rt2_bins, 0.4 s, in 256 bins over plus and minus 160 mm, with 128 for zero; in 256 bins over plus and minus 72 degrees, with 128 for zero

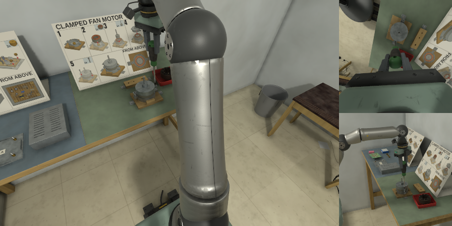R 573 -130 232, 1 0 -100, 90 44 1, 31. Base. Camera 2 112 540, 59 -33 -74, -48 -87 0

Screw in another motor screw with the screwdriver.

0 127 127 128 128 128 40 201 128 128 128
